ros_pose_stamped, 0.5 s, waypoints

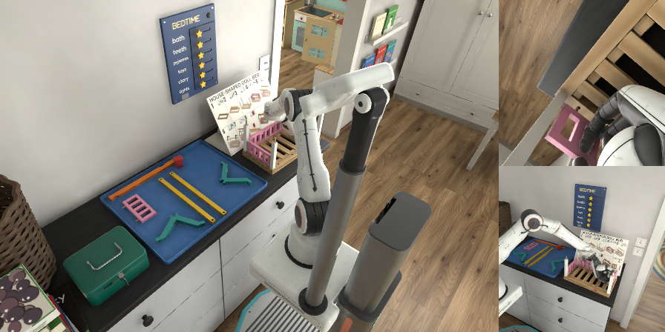R 496 -627 113, -5 -100 -4, -2 4 -100, 0, tips 25 53 154, 27 81 156, 9 64 89, -15 61 79, -31 59 72. Base. Camera -237 675 1086, 49 -57 -67, -75 -66 2
pose: {position: {x: 0.4965, y: -0.6274, z: 0.1130}, orientation: {x: -0.010, y: -0.721, z: 0.692, w: 0.027}}
gripper: {position: 0.0000}
thumb: {thumb_x: 0.0250, thumb_y: 0.0527, thumb_z: 0.1539}
index: {index_x: 0.0265, index_y: 0.0810, index_z: 0.1563}
middle: {middle_x: 0.0093, middle_y: 0.0641, middle_z: 0.0887}
ring: {ring_x: -0.0147, ring_y: 0.0609, ring_z: 0.0792}
little: {little_x: -0.0313, little_y: 0.0593, little_z: 0.0719}
base: {forward: 0.0000, left: 0.0000, turn_left: 0.000}

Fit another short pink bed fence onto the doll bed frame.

pose: {position: {x: 0.4983, y: -0.6298, z: 0.1112}, orientation: {x: -0.009, y: -0.721, z: 0.692, w: 0.026}}
gripper: {position: 0.0004}
thumb: {thumb_x: 0.0256, thumb_y: 0.0597, thumb_z: 0.1501}
index: {index_x: 0.0277, index_y: 0.0732, index_z: 0.1523}
middle: {middle_x: 0.0094, middle_y: 0.0633, middle_z: 0.0893}
ring: {ring_x: -0.0151, ring_y: 0.0614, ring_z: 0.0789}
little: {little_x: -0.0302, little_y: 0.0586, little_z: 0.0727}
base: {forward: -0.0002, left: -0.0002, turn_left: 0.000}
